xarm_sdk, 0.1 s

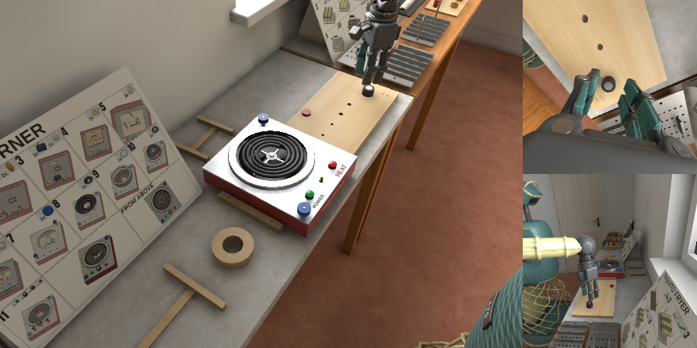R 612 -508 87, 0 1 -100, 70 -72 -1, 43. Camera 355 396 664, 37 -57 -74, -83 -56 1
arm.set_servo_cartesian([612.0, -508.3, 87.0, -179.6, -0.1, 44.3])
arm.set_gripper_position(326)

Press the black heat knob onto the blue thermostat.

arm.set_servo_cartesian([612.4, -509.4, 77.7, -179.7, 0.1, 44.6])
